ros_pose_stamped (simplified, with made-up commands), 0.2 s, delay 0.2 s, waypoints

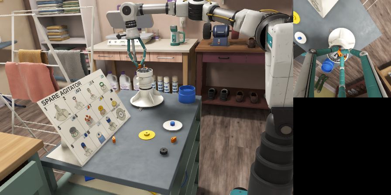R 689 -329 234, -10 3 -100, 26 -96 -5, 14, tips 0 -19 200, 0 1 199, -18 10 199. Base. Camera 214 843 586, 32 -86 -41, -95 -32 -7
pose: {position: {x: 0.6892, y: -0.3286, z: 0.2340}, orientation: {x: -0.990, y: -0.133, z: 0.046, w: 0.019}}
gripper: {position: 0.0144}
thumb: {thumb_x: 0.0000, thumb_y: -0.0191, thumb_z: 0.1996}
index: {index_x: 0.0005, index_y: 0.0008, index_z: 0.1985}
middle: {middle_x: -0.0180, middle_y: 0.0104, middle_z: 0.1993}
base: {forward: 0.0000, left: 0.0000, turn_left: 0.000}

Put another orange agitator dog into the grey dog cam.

pose: {position: {x: 0.6889, y: -0.3282, z: 0.2293}, orientation: {x: -0.988, y: -0.147, z: 0.048, w: 0.024}}
gripper: {position: 0.0000}
thumb: {thumb_x: 0.0000, thumb_y: -0.0140, thumb_z: 0.1981}
index: {index_x: -0.0024, index_y: -0.0002, index_z: 0.1975}
middle: {middle_x: -0.0125, middle_y: 0.0049, middle_z: 0.1973}
base: {forward: 0.0000, left: -0.0005, turn_left: 0.000}
